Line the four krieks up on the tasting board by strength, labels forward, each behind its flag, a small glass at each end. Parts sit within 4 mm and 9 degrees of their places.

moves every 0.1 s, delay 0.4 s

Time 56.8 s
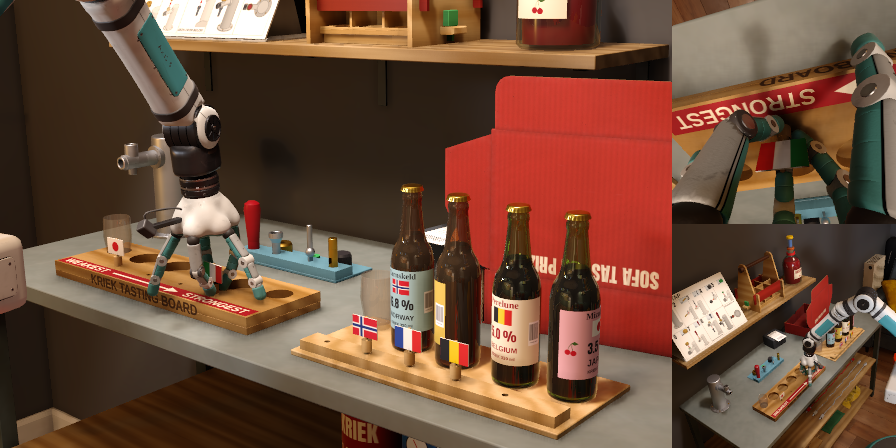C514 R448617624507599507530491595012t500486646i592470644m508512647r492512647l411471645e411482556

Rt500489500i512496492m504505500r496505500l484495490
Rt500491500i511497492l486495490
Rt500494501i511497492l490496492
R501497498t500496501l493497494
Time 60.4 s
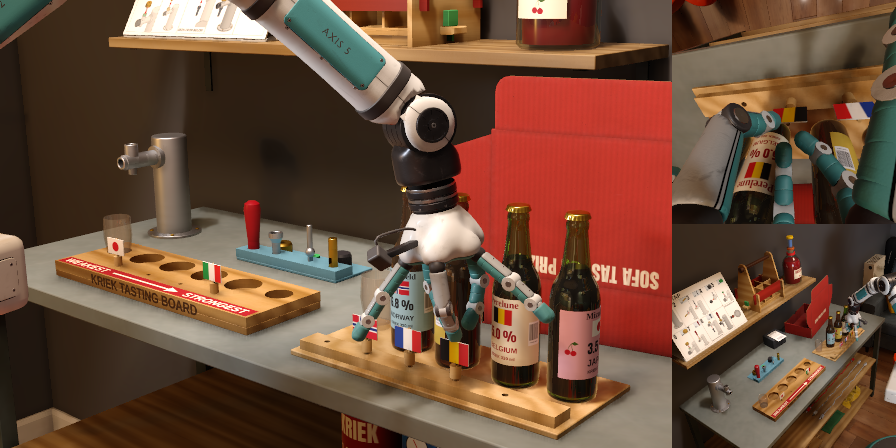C514 R534605538518598499525496597022t500481646i613463629m511515647r489515646l387463629e445482515

R498499501
hold
hold
hold
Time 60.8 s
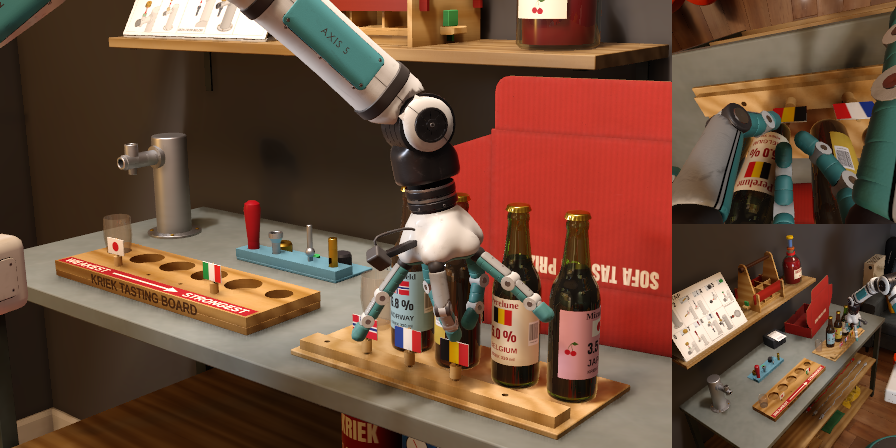C514 R534605538518598499525496597022t500481646i613463629m511515647r489515646l387463629e445482515

R498506500
R498515500
R498523500
R499524500t500501500m499499500r501500500
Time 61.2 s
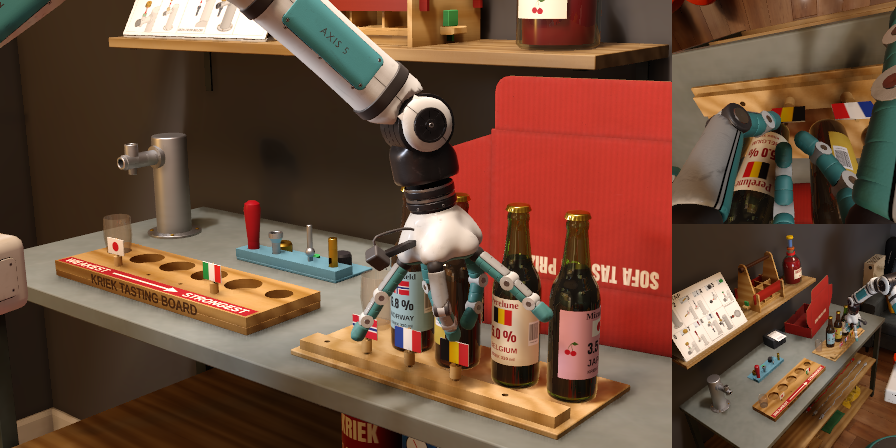C514 R534605539518598499525496597022t500481646i613463629m511515647r489515646l387463629e445482515

R499521500t500504500m497496500r503497500
R499516500
R499509499t500504500m497496500r502497500
Rt500504500m497496500r502496500
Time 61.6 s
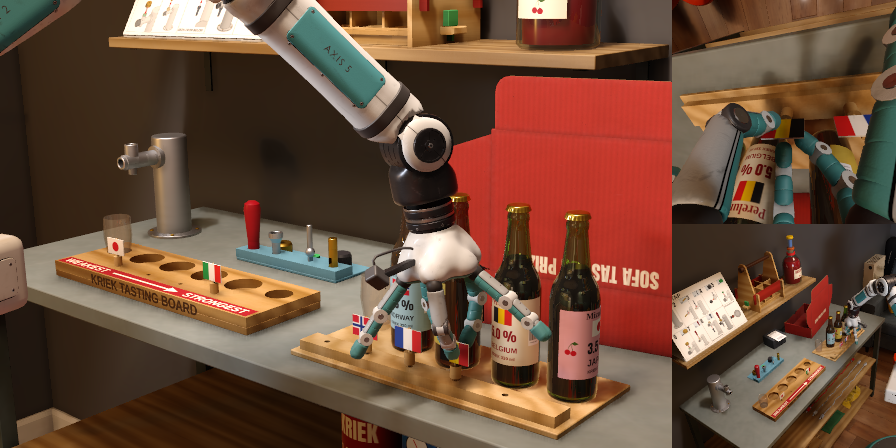C514 R534612539518598499525496597022t500481646i613463629m511515647r489515646l387463629e447485516

Rt500504500m497496500r502496500
Rt500501500m497495500r503496500
Rt500503498m498497498r502498498l501500501
Rt500507495i496502504m496495495r504496496l504501504
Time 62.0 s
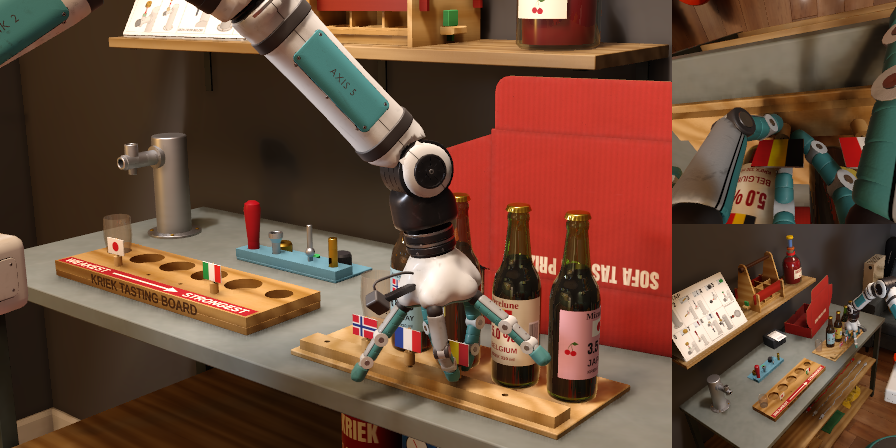C514 R534618539518598499525496597013t500485646i613463629m508512647r491512646l387463629e450489517

R499497500t500512493i494502505m494493493r505494494l506502505
R499486500i494502505r505493495l506502505
R497473500i494502505l506502505
R490463502i494502505l506502505
